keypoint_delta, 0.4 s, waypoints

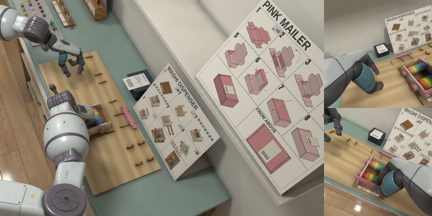R -167 1297 874, -27 96 4, 86 23 45, 1, tips 21 46 153, 29 67 155, 6 68 154. L -209 1235 1109, 15 95 -27, -88 0 -48, 14, tips 22 -34 153, 23 -83 155, 9 -54 93. Base. Camera 1388, 12 79 61, 99 -16 0

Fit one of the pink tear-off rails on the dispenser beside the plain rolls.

R498502504509502494502500490t502518494i500485494m500494497 L500500500496499497504499501t500501500i500500500m499500500 B500500500
